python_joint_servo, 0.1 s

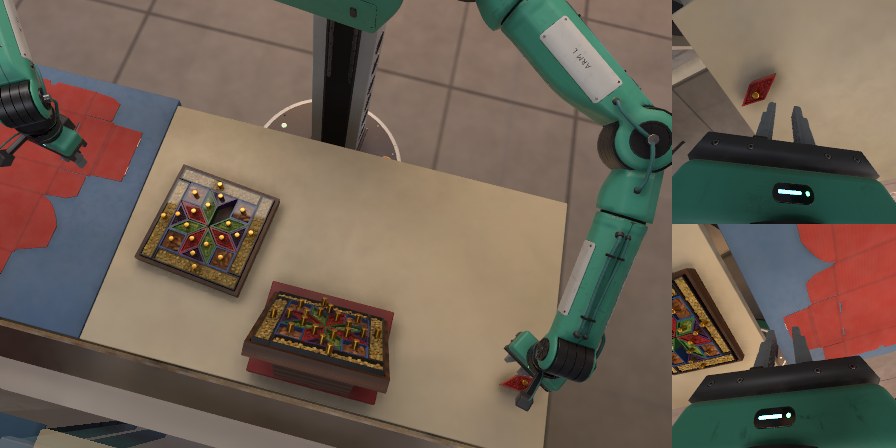R joints 83 66 -107 103 -98 68 -136, 531 -405 153, 0 0 -100, -8 -100 0, 24. L joints 73 62 -104 61 98 -62 -29, 590 630 86, 0 0 -100, -45 -89 1, 24. Torso joints 789. Base. Camera 806 247 1139, -33 -7 -94, -35 93 5
right.servo_j([1.456, 1.143, -1.874, 1.790, -1.715, 1.180, -2.381])
right.gripper.move(0.024)
left.servo_j([1.281, 1.088, -1.807, 1.057, 1.707, -1.078, -0.514])
left.gripper.move(0.024)
torso.move(0.789)
base.move(0.000, 0.000, 0.000)

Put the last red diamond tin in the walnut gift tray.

left.servo_j([1.232, 1.010, -1.761, 0.829, 1.775, -1.102, -0.703])
